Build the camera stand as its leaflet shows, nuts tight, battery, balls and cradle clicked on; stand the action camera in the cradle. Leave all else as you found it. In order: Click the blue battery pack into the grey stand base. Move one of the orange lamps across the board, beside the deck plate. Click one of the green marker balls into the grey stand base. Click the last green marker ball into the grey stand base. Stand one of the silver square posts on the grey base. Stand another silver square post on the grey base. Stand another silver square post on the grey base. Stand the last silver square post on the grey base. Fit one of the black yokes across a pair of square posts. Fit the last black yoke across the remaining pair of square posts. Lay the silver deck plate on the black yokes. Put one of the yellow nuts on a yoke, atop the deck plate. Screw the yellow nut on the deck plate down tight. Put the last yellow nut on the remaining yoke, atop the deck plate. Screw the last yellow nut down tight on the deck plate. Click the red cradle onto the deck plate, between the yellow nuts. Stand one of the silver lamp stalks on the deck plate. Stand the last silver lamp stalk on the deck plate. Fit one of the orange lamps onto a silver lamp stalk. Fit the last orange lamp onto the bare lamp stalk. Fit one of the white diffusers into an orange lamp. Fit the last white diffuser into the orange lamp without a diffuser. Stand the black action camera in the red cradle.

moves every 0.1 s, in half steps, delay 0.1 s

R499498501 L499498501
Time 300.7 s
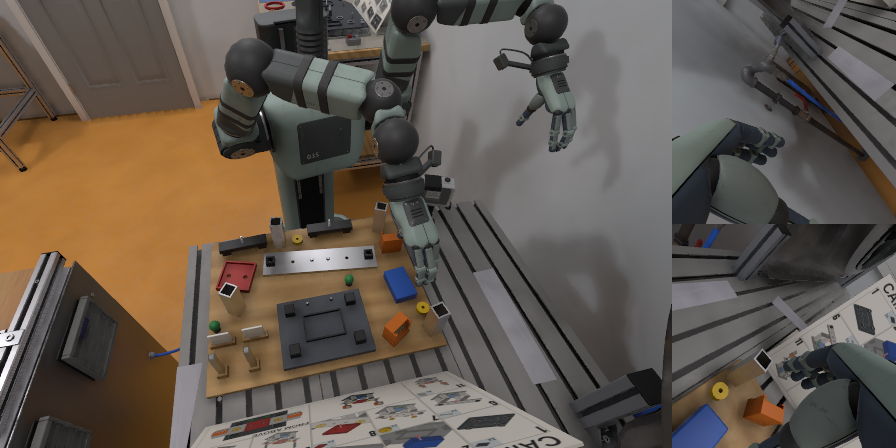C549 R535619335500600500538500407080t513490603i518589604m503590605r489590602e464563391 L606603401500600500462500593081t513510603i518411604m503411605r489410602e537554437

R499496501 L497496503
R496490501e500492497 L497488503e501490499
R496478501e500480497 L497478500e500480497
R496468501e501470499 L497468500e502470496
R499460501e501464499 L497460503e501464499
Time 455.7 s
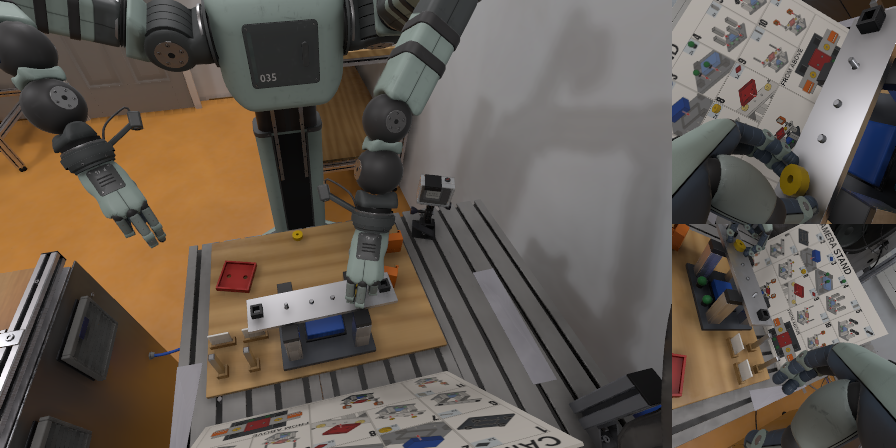C549 R424602335499600500567501426044t512511605i520568606m506568605r492534555e358533397 L510625321500600501493499600028t513481605i520440606m505441605r492467554e539528387

L498498500498382498500t500495500i500506500m500505500
L498498502498384498500t500492498i500505499m500504499r500500501
L497500503498422500500t500499500i500502500m500501500
L499500504500474500500i500501500m500502500
L503500503502536500500t502489497i499508498m500507498r500500499
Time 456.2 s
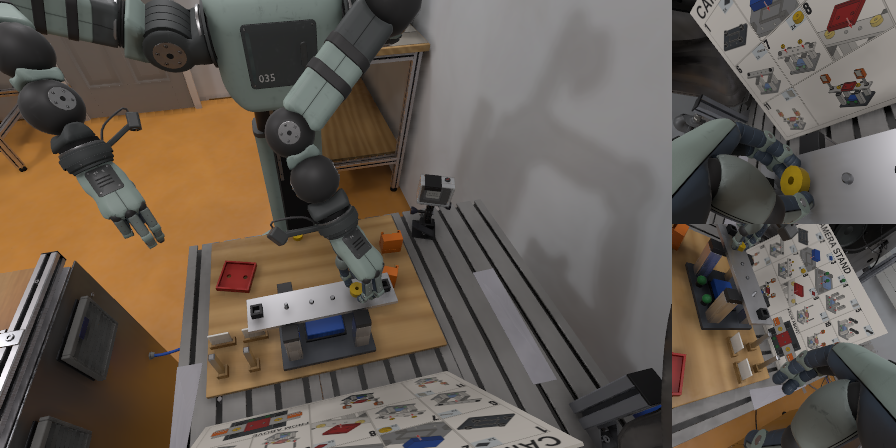C549 R423602334499600500567501426044t512511605i520568606m506568605r492534555e358533397 L510625320500600500425500566021t513477604i520444606m505444605r492466556e518535382

L503502503502588500500t503475490i498514495m499513494r500500497
L503500505500614500500t503468486i498517494m499515493e607468525
L501500504500620502500t502473489i498514495m499511495
L502498502502620502500t501476490m500510496r500500498
L500498502502620500500t501479492i498512496m500508497r500500498
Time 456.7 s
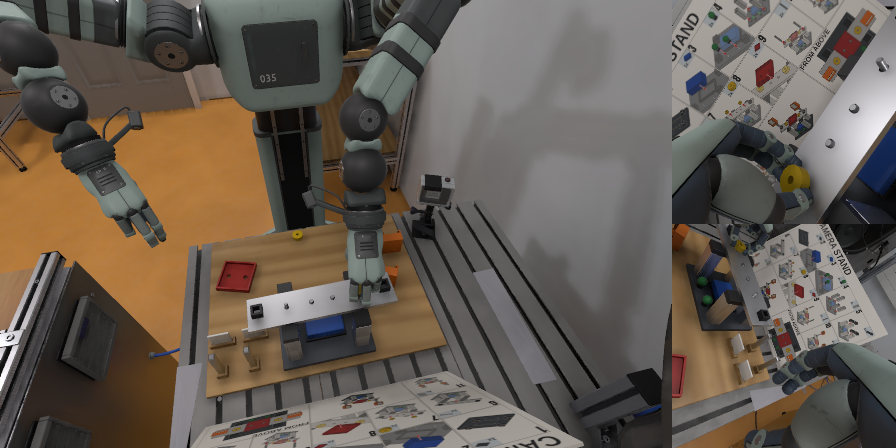C549 R424602335499600500567501426044t512511605i520568606m506568605r492534555e358533397 L510625321500600501514499599015t514474604i520446605m504447604r492466553e543529388

L500498502500620502500t500484495i498509497m501506498r500500498
L500496502500620502500t500489497i499507498m501504499r500500498
L502496502500618502500t499493498i499505499m501502499r500500498
L500496502502618502500t499495499i499504499m500501500r500500498
L500496502502616502500t499496499i499503499r500499498
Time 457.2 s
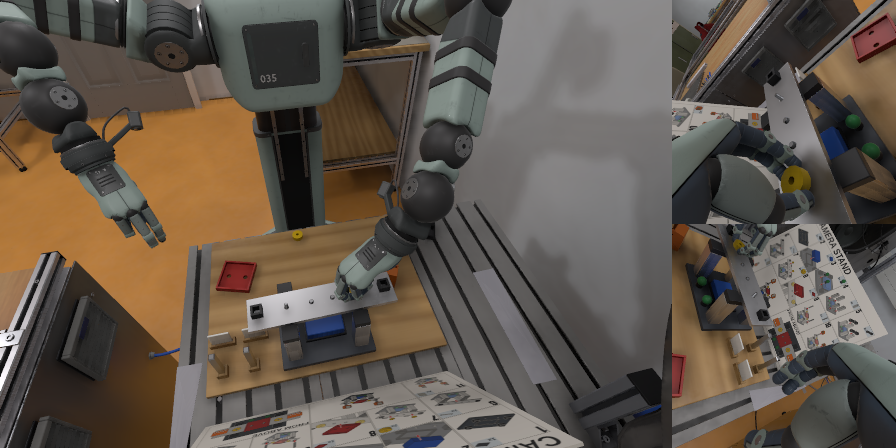C549 R424602335499600500567501426044t512511605i520568606m506568605r492534555e358533397 L510625320500600500595500531018t513476604i520446605m505446605r492466549e548539385

L500494502500614502500t499497499m500501500r500499499
L501496504500578500500t500498500i500501500r500500501
Lt500499500i501500500m500500499
L501496506500502500500t500500499i500499500m500499500
L501496506500494500500t500500499i500499500
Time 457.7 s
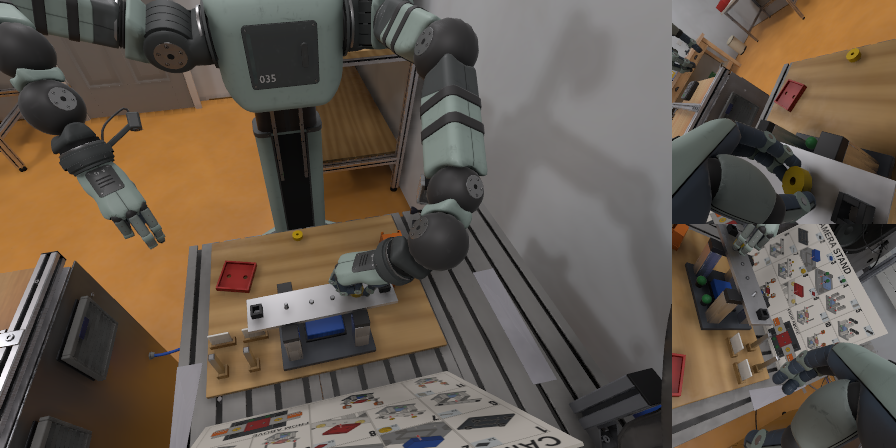C549 R424602335499600500567501426044t512511605i520568606m506568605r492534555e358533397 L510625320500600500597500475020t513477605i520445606m505445605r492466550e541552379

L503498503500460500500t500501500i500499500m500498500
L502502502500414500500t500502500i500498500m500498500
L501500504500390500500t500504500i500496500m500496500e547424539
L503498507500384500500m500497500
L503500505498384498500t500502500r500500501
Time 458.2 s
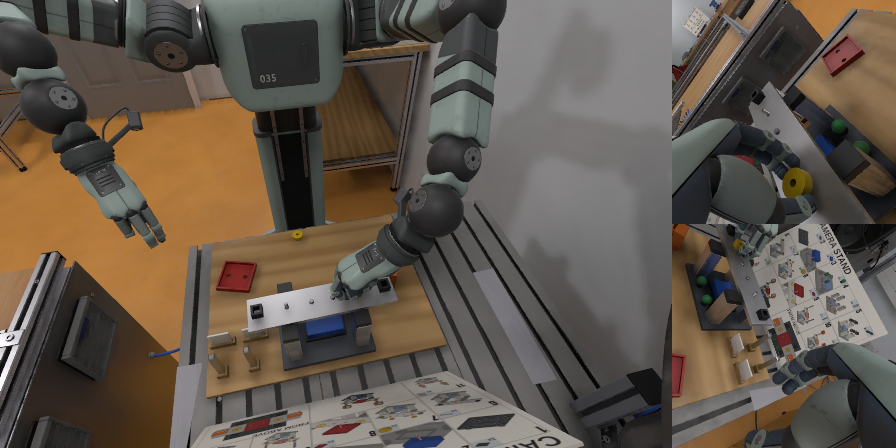C549 R424602335499600500567501426044t512511605i520568606m506568605r492534555e358533397 L510625321500600501587500549027t513481604i520441606m505442605r492466550e550536387

L502500502498384498500r500500503e496462518
L500500500498382500500r500500504
L500500500498382500500t500499500r500500504
L500498500498382498500
L500498500498382498500i500502500r500500502
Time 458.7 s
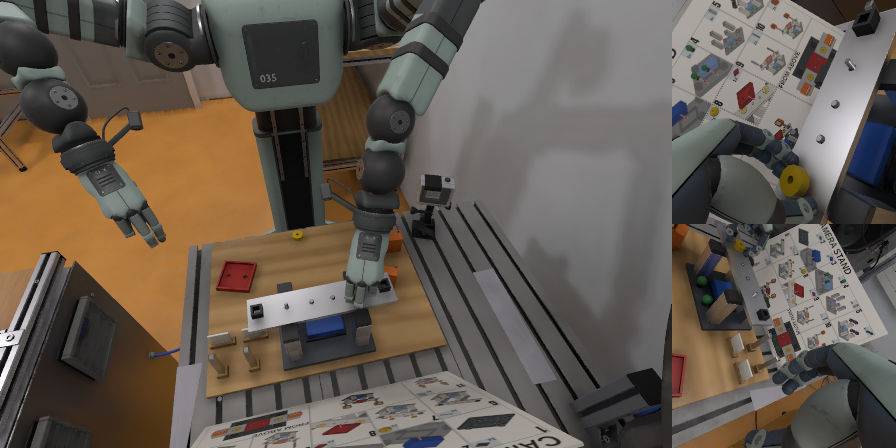C549 R424602335499600500567501426044t512511605i520568606m506568605r492534555e358533397 L510625321500600501495499600028t513481604i520440606m505441605r492466554e539528387

L498498500497382497500t500497500i500505500m500504500e391534464
L498500500498384500500t500496500i500506500
L497500503500416500500t500496500i500504500m500504500
L497500505500462500500t500499500
Lt500495499i499504499m500503499
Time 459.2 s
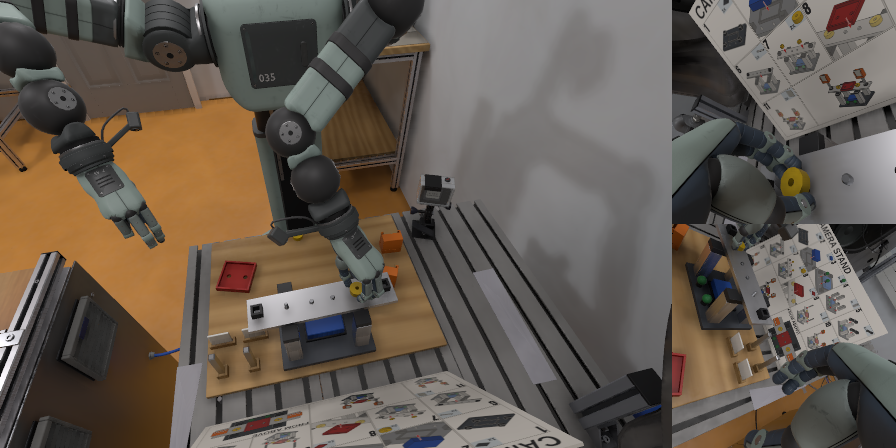C549 R424602334499600500567501426044t512511605i520568606m506568605r492534555e358533397 L510625320500600500424500565020t513477604i520445606m505444605r492466555e518536381

Lt502483494i498510496m500509496r500500498
Lt503472488i498515494m499514493
Lt503475490m499513495r500500497
L502498502500508500500t502476490m499513495
L504500501500550500500t502478491i498513496r500500498
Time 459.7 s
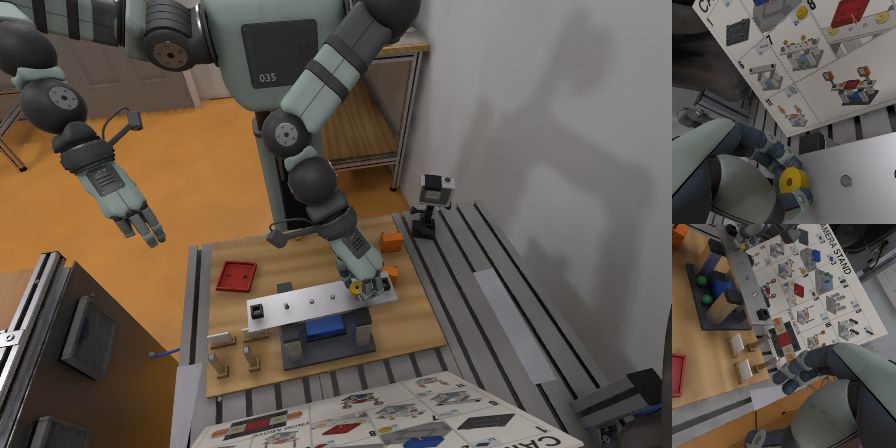C549 R424602335499600500567501426044t512511605i520568606m506568605r492534555e358533397 L510625320500600500425500566015t513474603i520448605m504446605r492466552e518536381

L506500501500596500500t501480492i498511496m500511495r500500498
L505500505502616500500t500484495i498509498m501508497r500500498
L505500505502618500500t499488496i499506498m501506498r500500498
L503500503502618502500t499492498i499505499m500504499r500500498
L502500502502620502500t499495499i499504499m500503499r500500498
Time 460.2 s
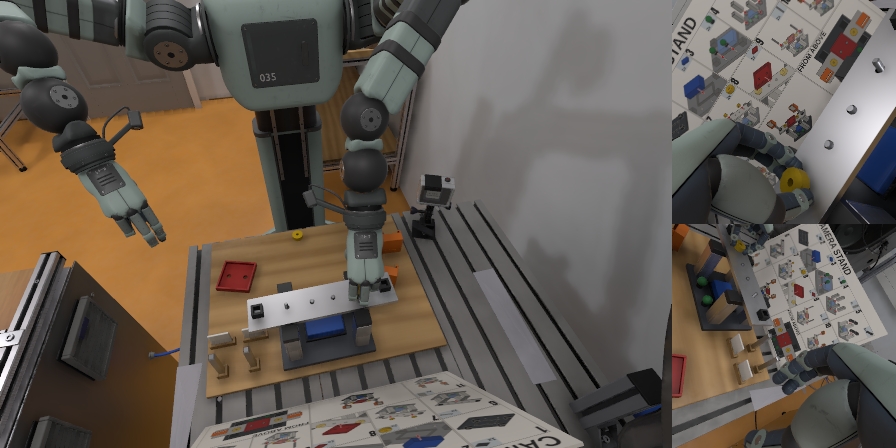C549 R424602335499600500567501426044t512511605i520568606m506568605r492534555e358533397 L510625321501600501516499599016t513475604i520448605m505446605r492466550e543528388

L502498502500620502500t498497499i499502499m500502499r500499498
L503498503500620502500r500499499
L503498503500620502500t499495499r499498500
L502496500500620502500t499491498i500504499m500504499
L500494500502618502500t500485496i499507498m500506498
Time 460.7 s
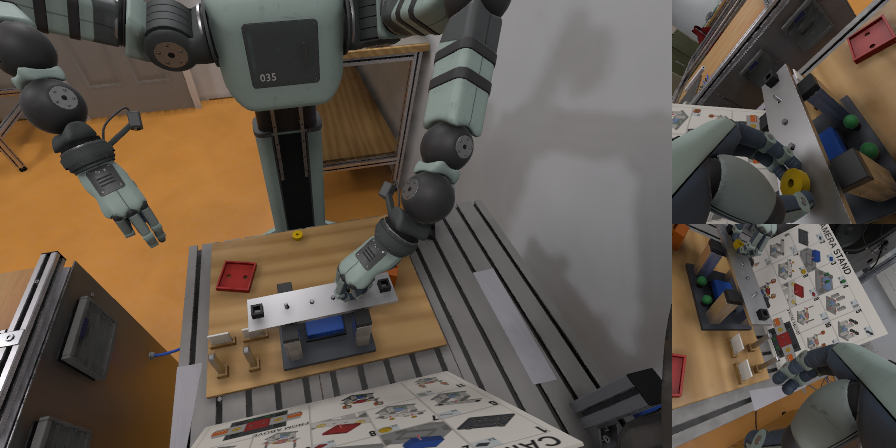C549 R424602335499600500567501426044t512511605i520568606m506568605r492534555e358533397 L510625321500600500596500529017t513476604i520447605m505446605r491464548e548539385

L502496502502610502500t500487496
L502496502500570500500t500496499i499502499m500502499
Lt500501500i500499500m500499500
L501496504500500500500t500502500i500499500
L501498506500490500500i500499500m500499500
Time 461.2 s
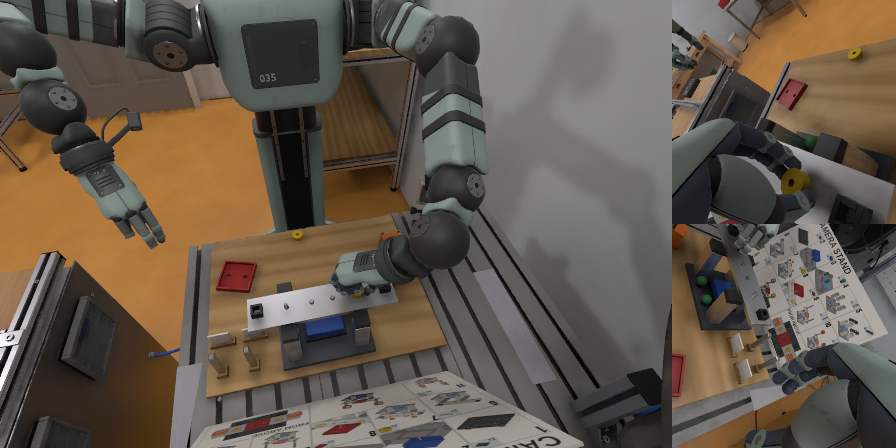C549 R424602335499600500567500426044t512511605i520568606m506568605r492534555e358533397 L510625320500600500597500477019t513477604i520446605m505445605r491464548e541551379

L502498502500452500500t499502500i500499500m500499500
L502500502500408500500t499503500i500497500m500497500
L503500505498388500500t500503500
L503500507498384500500t500502500e531438537
L501500504498384500500i500497500m500499500r501502503
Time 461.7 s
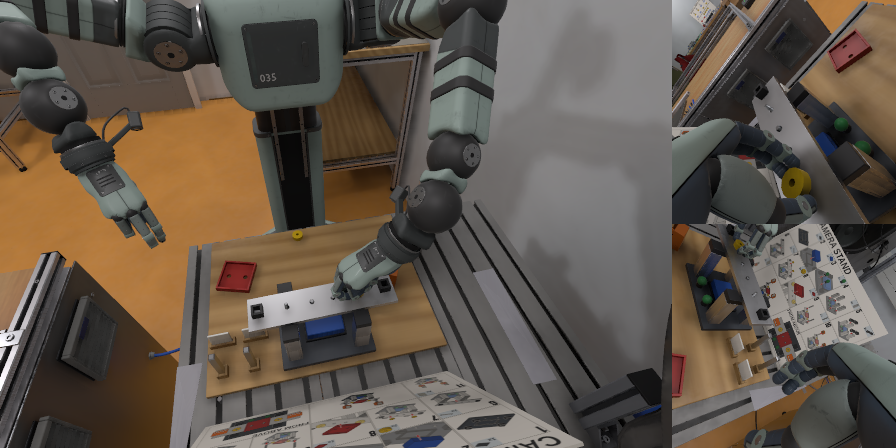C549 R424602335499600500567501426044t512511605i520568606m506568605r492534555e358533397 L510625321500600501584500554026t513481604i520443605m505442605r491464548e549535387

L502500500498384498500m500499500r501502505
L502500500498384498500r500502505
L500500500498384500500e437484486
L498500500498384500500r500500502
L498498500498384500500t500499500i500501500m500501500r500500502
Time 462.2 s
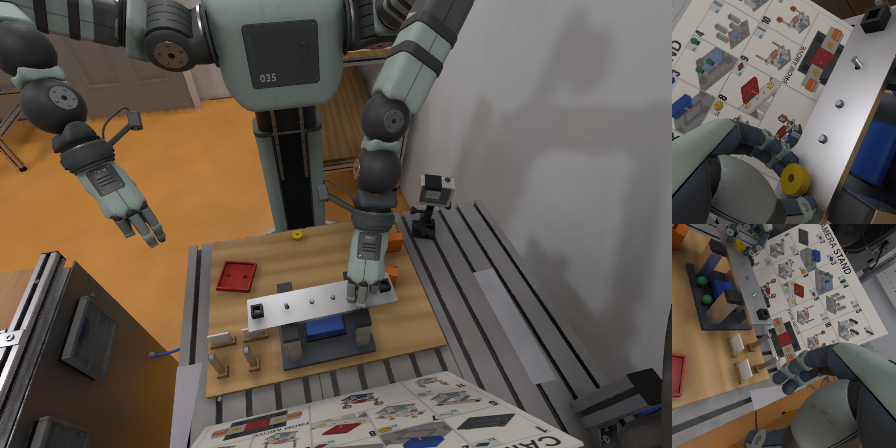C549 R424602335499600500567501426044t512511605i520568606m506568605r492534555e358533397 L510625321500600501490499599028t513481604i520441605m505441605r491466554e537528387

L498498500498384498500t500496500i500504500m500505500
L498500502498388500500
L497500503498426500500t500496500i500504500
L499500504500480500500i500501500
L503500505502542500500t501485496i499507498m499508497r500500498
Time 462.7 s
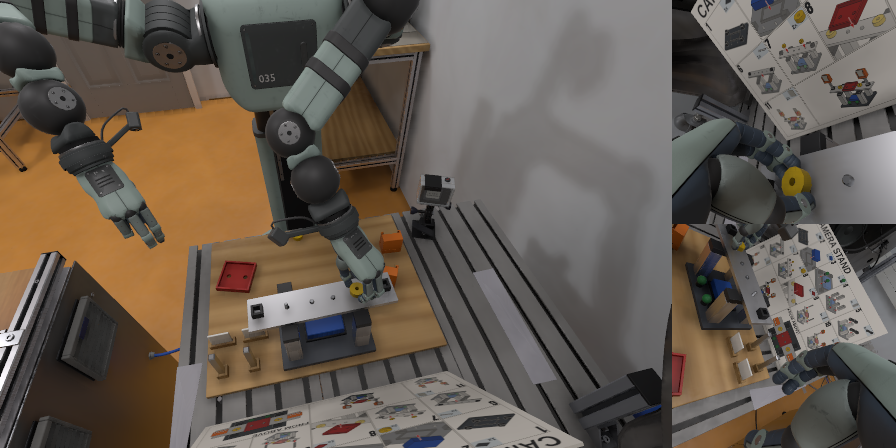C549 R424602334499600500567501426044t512511605i520568606m506568605r492534555e358533397 L510625320500600500426500567020t513477604i520445605m505444605r491466555e517535382

L503500503502592500500t503473489i498513495m499514493
L503500505502614500500t503470486i498515494m499515492r500500497e608470523
L503500505500620500500i498515495m500516493
L502500502500620502500t500474488i498514495m500514494r500500498
L500498502502620502500t499476490i498513496m500513495r500500498
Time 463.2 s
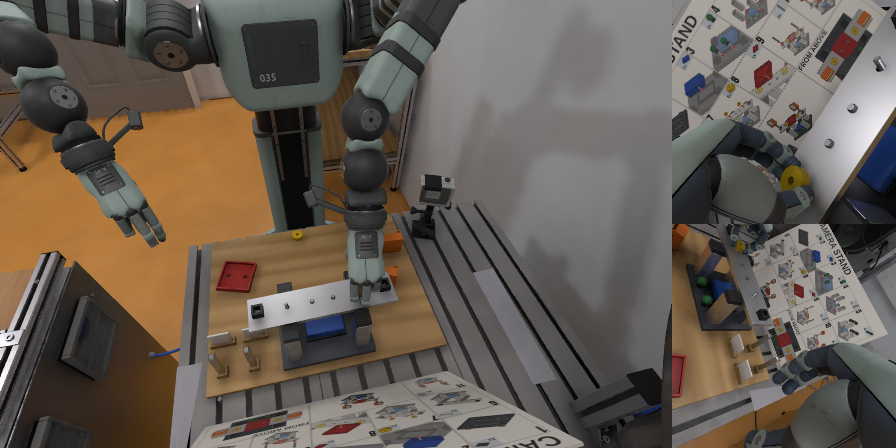C549 R424602335499600500567501426044t512511605i520568606m506568605r492534555e358533397 L510625321501600501526499597015t516473604i519446605m505446605r491466552e543528388

L500498500502620502500t498480493i499511497m499511496r500500498
L500498500500622502500t497485495i500508498m500509497r500500498
L500496502500622502500t496490497i500505499m500506498r500499498
L502496502500620502500t496492498i500503499m501504499r500499498
L500494500500616502500t497495498i500502499m500503499r500499498
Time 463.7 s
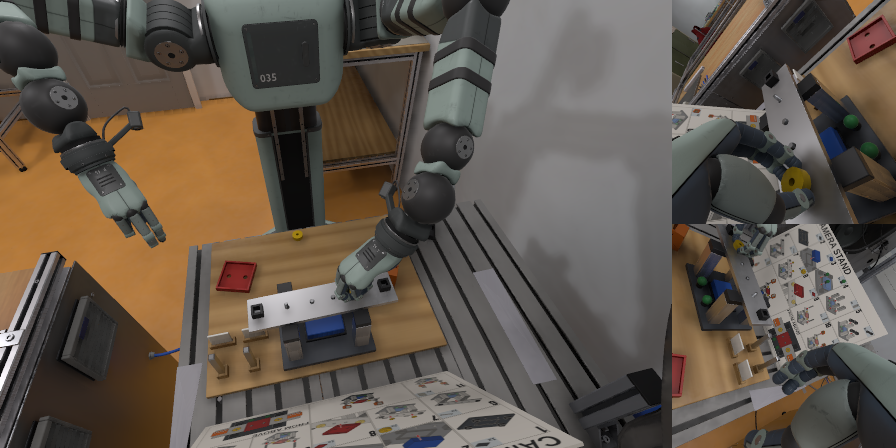C549 R424602335499600500567501426044t512511605i520568606m506568605r492534555e358533397 L510625321501600500596499528017t513475604i520447605m505446605r491466549e547539385

L500494502500610502500t498496499i500501500m500503499
L501496504500572500500t500498499m500501499r500500501
L501498504502526500500t501499500i499500500m500501500
L501496504500502500500t501500500i500499500m500500499
L501496504500492500500m500499500
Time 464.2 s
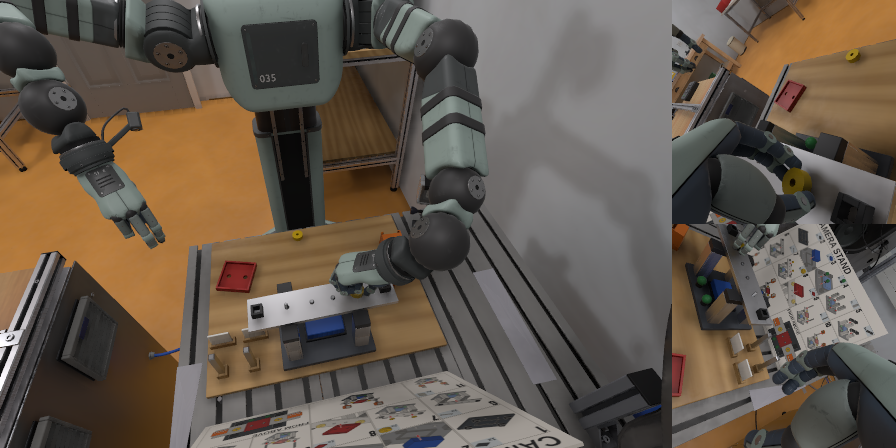C549 R424602335499600500567501426044t512511605i520568606m506568605r492534555e358533397 L510625320500600500597500475019t513477604i520446605m505445606r491465549e541552379

L501498504500456500500t499500500i500499500
L501502504500412500500t500502500i500497500m500497500
L503500505500388500500t500504500i500496500m500496500e544420540
L503500505498382500500t500504500
L501500504498384498500
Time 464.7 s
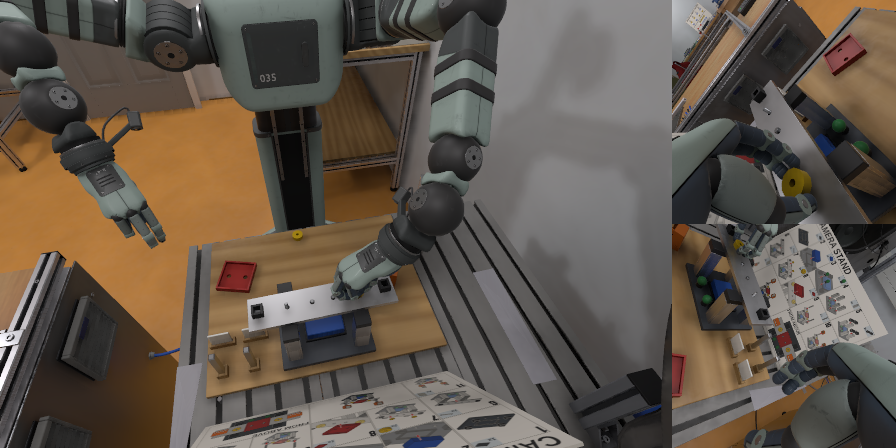C549 R424602335499600500567501426044t512511605i520568606m506568605r492534555e358533397 L510625321500600501580500560027t513481605i520442605m505441605r491465549e549535387

L502500502498384498500t500501500i500499500r500501503
L500500500498382500500r500501504e469472503
L500500500498382500500t500499500r500501504
L500500500498384498500r500500503
L498498500498384498500t500498500i500501500m500501500r500500503
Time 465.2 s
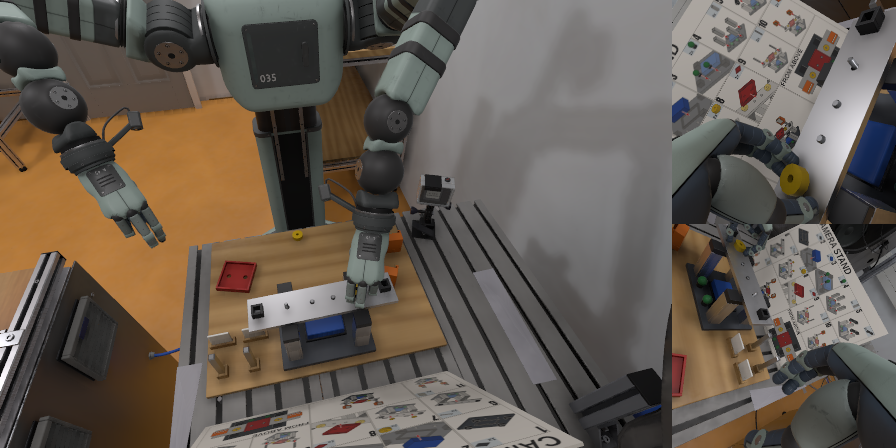C549 R424602335499600500567501426044t512511605i520568606m506568605r492534555e358533397 L510625321500600501493499600028t513481605i520441605m505441605r491467554e537528387

L498498500498382500500t500495500i500504500m500505500
L498498502498384500500t500497500i500503500m500503500r500500501
L497500503498420500500t500491498i499504499m500504498r500500499
L497500503500466500500t499500500i500501500m500501500r500499500
L501500504t500498500m500501500
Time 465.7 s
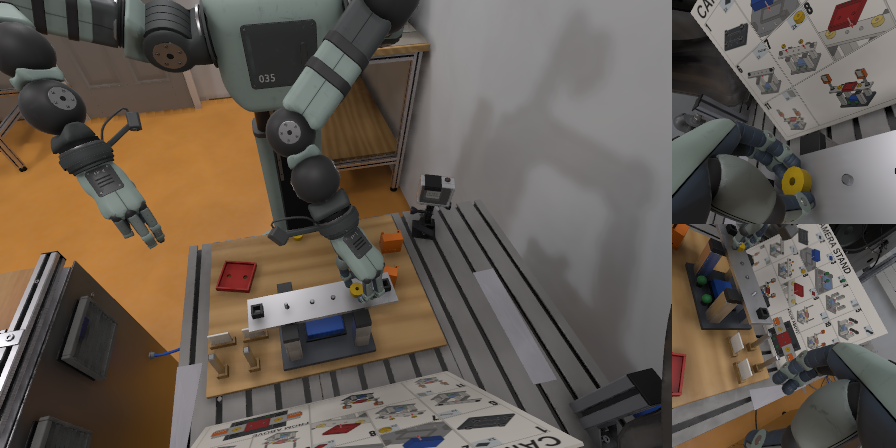C549 R424602334499600500567501426044t512511605i520568606m506568605r492534555e358533397 L510625320500600500424500565019t513476604i520444605m505444605r491466555e516535382

Lt502485495i499508498m500509497r500500499
Lt504470487i498516495m499515494r500500497
Lt504468484i497518493m499516492
L500500500500520500500t503474489i497516495m500513495
L502500500500566500500t503477491i498514496m500511496r500500498e561474509
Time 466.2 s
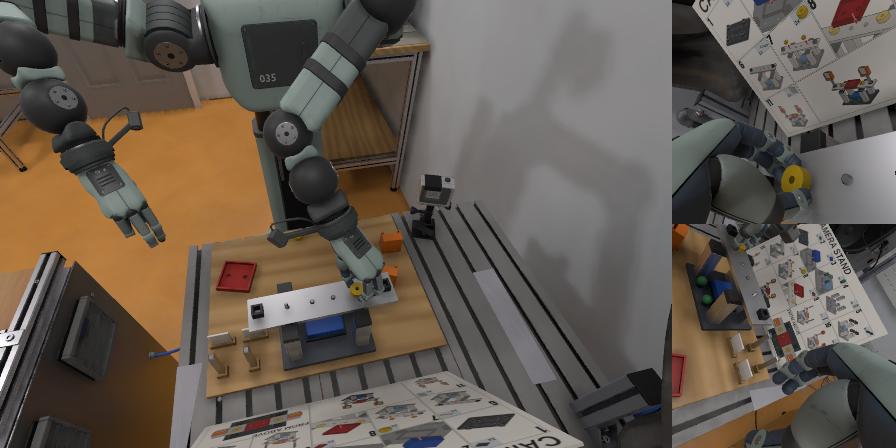C549 R424602335499600500567500426044t512511605i520568606m506568605r492534555e358533397 L510625320500600500428500569014t513473603i520445605m504447604r491466553e517534382

L504500501500602500500t502481493i499511497m501509497r500500498
L505504503502616500500t501485495i499509498m500506498r500500498
L503504503502618500500t500490497i498506498m501503499r500500498
L500502502502620502500t499493498i498504498m501502499r500500498
L500502502502620502500t498495499i499503499m501501500r500499498
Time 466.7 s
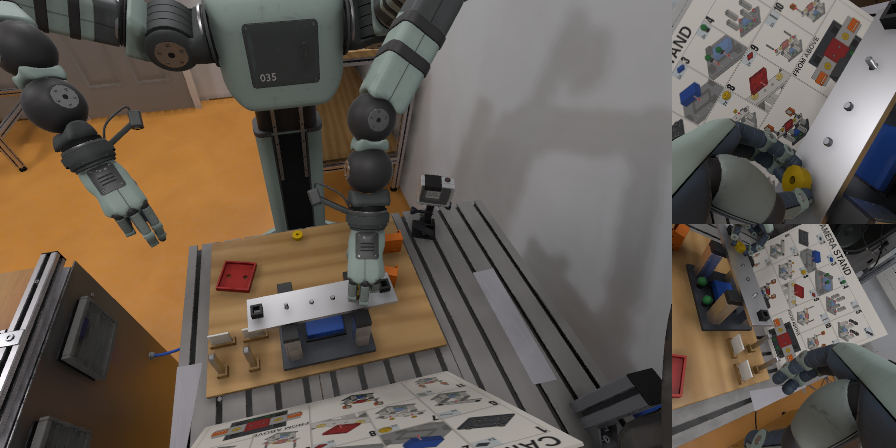C549 R424602335499600500567501426044t512511605i520568606m506568605r492534555e358533397 L510625320501600501533499594017t513475604i520445605m505447605r491466549e543528388

L500500502502620502500t498497499i499503499m500501500
L501500504502620502500t499494498i499504499
L501498504500620502500t500492498i499505499m500503499r500499499
L500498502500618502500t501490497
L500496502500616500500t501485496i499508498m500506498
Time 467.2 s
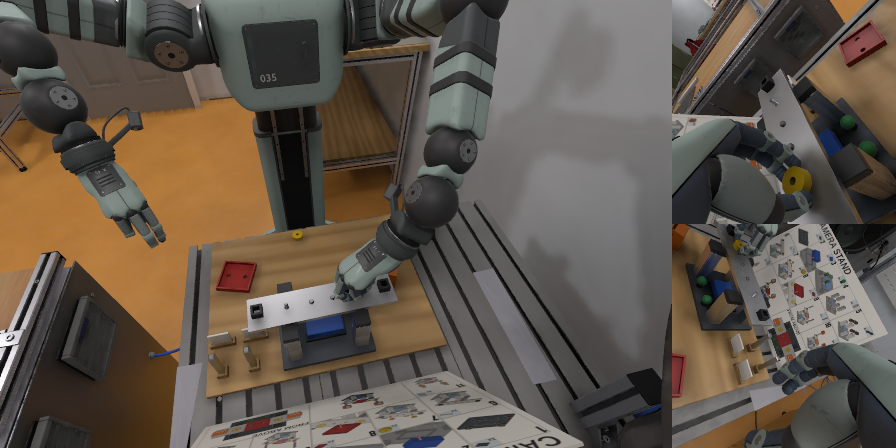C549 R424602335499600500567501426044t512511605i520568606m506568605r492534555e358533397 L510625320500600500599500511017t513475604i520445605m505446605r491464548e546541384

L501496504500598500500t500490498i499505499m500504499
L501496504502554500500t500498500i500501500m500501500
L501496504502514500500t499501500i500499500m500499500
L501498506500496500500t499502500
L501498504498480500500i500499500m500498500
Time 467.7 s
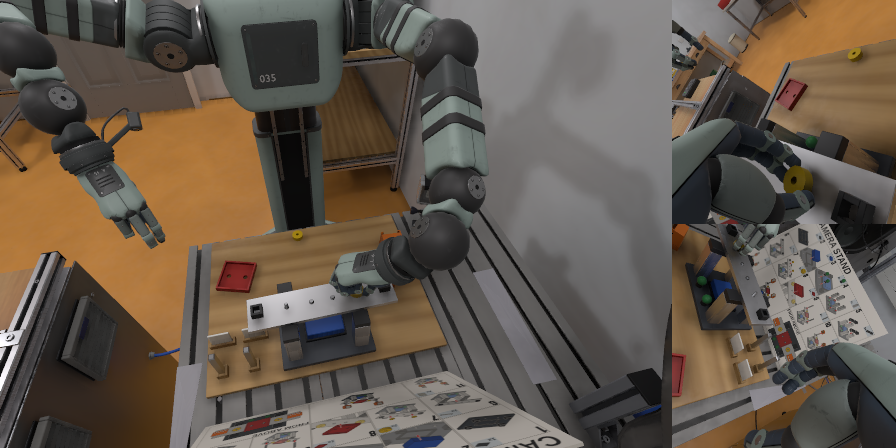C549 R424602335499600500567500426044t512511605i520568606m506568605r492534555e358533397 L510625320500600500597500477020t513477605i520444606m505446605r491464548e541552379

L502500502500438500500t500501500
L501500504500400500500t500503500i500497500m500496500e544424534
L503500507498386500500m500497500
L503500507498384500500t500503499
L502500502498384500500t500501500m500498500r500501502
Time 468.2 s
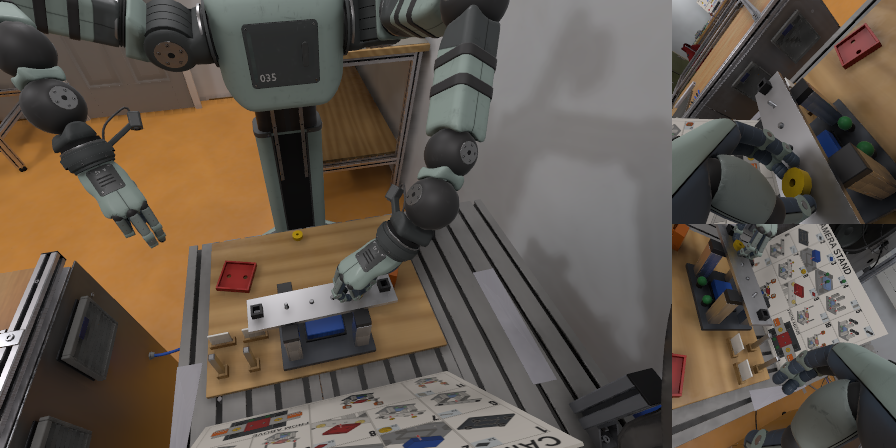C549 R424602335499600500567501426044t512511605i520568606m506568605r492534555e358533397 L510625321500600500580500559026t512480604i520441606m505442606r491464548e549534388

L500500500498384498500r500501504
L500500500498384498500r500502505
L500500500498384500500r500501505e430490483
L500498500498384500500r500501504
L500498500498382500500t501497500i500503500m500503500r500500503
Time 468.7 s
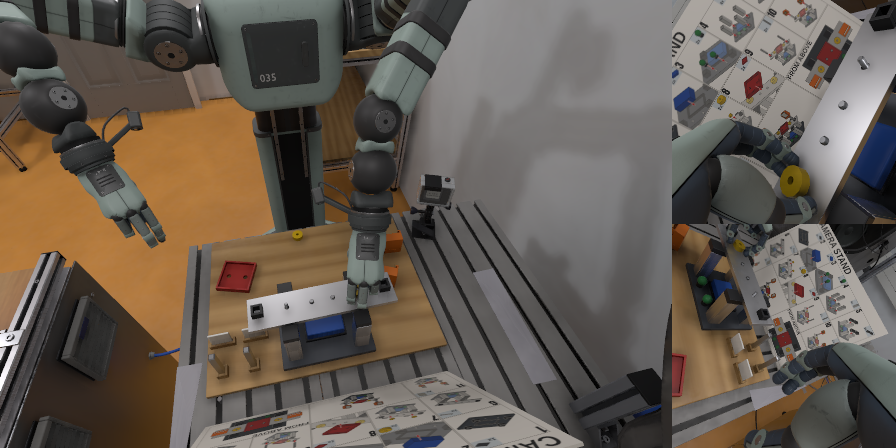C549 R424602335499600500567501426044t512511605i520568606m506568605r492534555e358533397 L510625321500600501484499599028t512481605i520441606m505440606r491466554e535528386

L498498500498382500500i500504500
L498500502498396500500t501487497i499507498m500506498r500500499
L497500503500442498500t500499500i500502500m500502500r500500501
L499500504500498498500t501495499i499503499m500503499r501500500
L503500503500560500500t503482494i499510497m500509497r500500499
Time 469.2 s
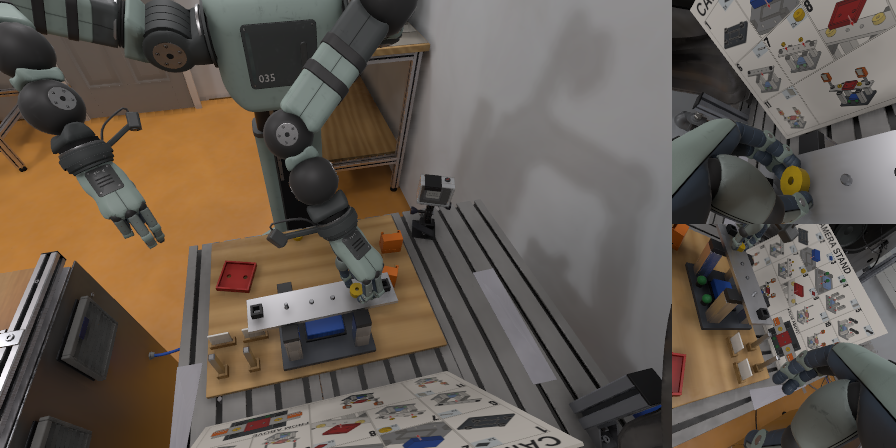C549 R424602334499600500567501426044t512511605i520568606m506568605r492534555e358533397 L510625320501600500427501569019t512476604i520445605m505444605r492466555e517535382

L505500503502602500500t505468486i498517494m500515493r500500497
L503500503502616500500t504468484i498518493m500514493e609472526
L502500502502618502500t503470486i497517494m499513494r500500498
L500498502502620502500t503474488i497515495m499511495r500500498
L498498502500620502500t502479492i497512497m499509497r500500498
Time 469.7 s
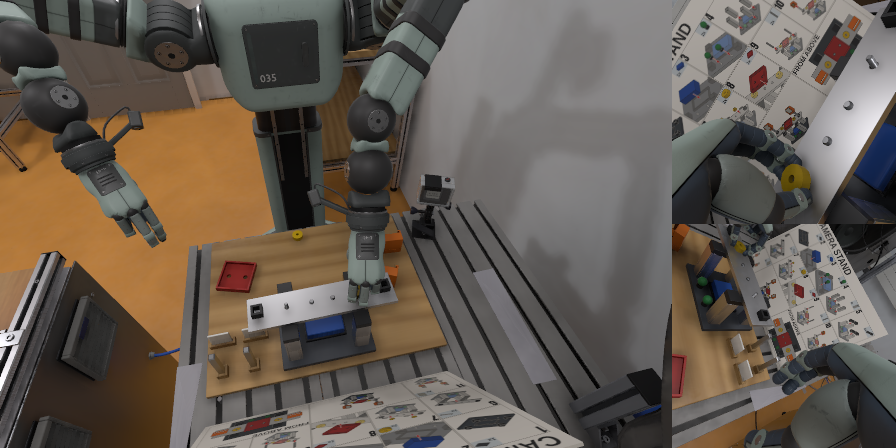C549 R424602335499600500567501426044t512511605i520568606m506568605r492534555e358533397 L510625321501600501522499598015t513473604i520445605m505447604r492466552e543528389

L500498502500620502500t501485495i498510497m500506498r500500498
L500496502500620502500t501490497i498508498m500504499r500500498
L500496502502620502500t500494498i499506498m500503499r500500498
L500496500502618502500t500496499i499505499m500501500r500499498
L500494502500616502500t500497499i500504499
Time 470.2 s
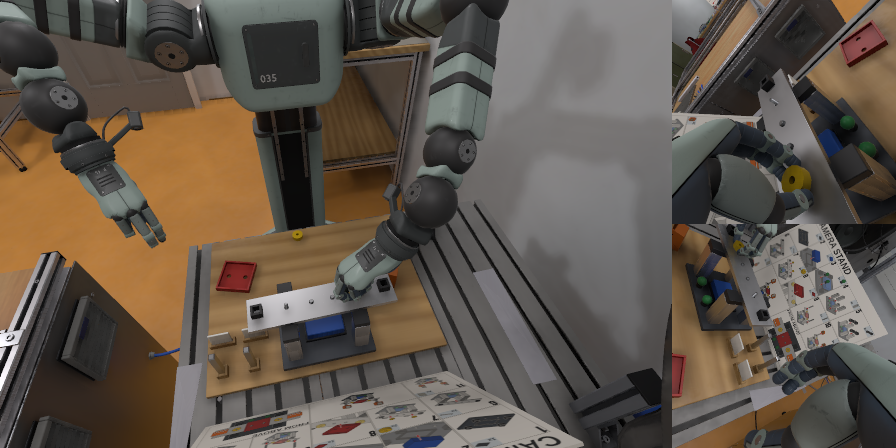C549 R424602335499600500567501426044t512511605i520568606m506568605r492534555e358533397 L510625320500600500599500512017t513476604i520445605m505446605r492466549e546541384

L501494504500602500500t500497500i500502500m501500500
L501496504500558500500t500499500i500501500m500500499r500501501
Li499500500m500500499
L501496506500498500500t500500499i500500499m500499500
L503498505500484500500t500500499i500499499m500499500
